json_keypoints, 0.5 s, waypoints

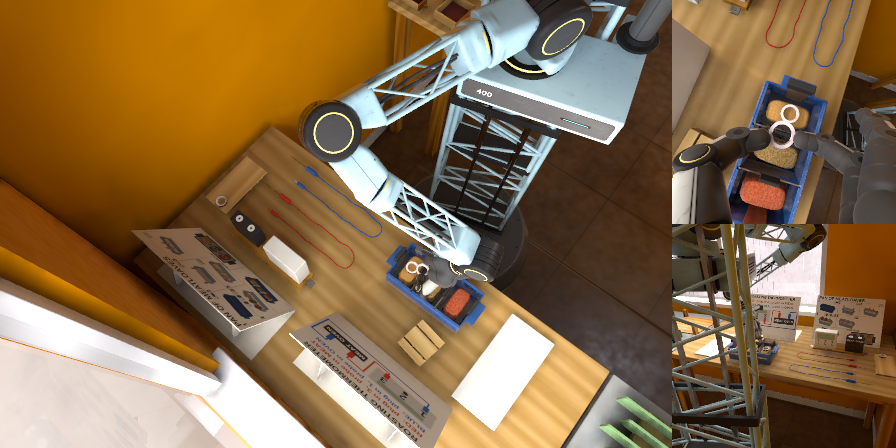R 475 -42 135, -3 -43 -90, -100 -2 5, 27, tips 0 -28 158, 30 100 173, 0 22 160, -30 100 173. Base. Camera 950 11 1526, -33 -22 -92, -43 90 -6
{"arm": {"points": [478.9, 10.2, 243.1, 498.0, -41.4, 133.9, 451.4, -42.4, 136.2], "thumb": [0.0, -28.4, 158.1], "index": [30.3, 100.1, 173.4], "middle": [0.0, 21.6, 160.1], "ring": [-30.3, 100.5, 173.5]}, "base": [0.0, 0.0, 0.000]}

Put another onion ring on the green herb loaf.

{"arm": {"points": [484.6, 55.2, 225.3, 495.5, 4.2, 116.1, 463.6, 3.7, 117.7], "thumb": [0.0, -24.8, 156.0], "index": [30.3, 100.1, 173.3], "middle": [0.0, 16.1, 157.9], "ring": [-30.3, 100.1, 173.6]}, "base": [0.2, 0.0, 0.000]}
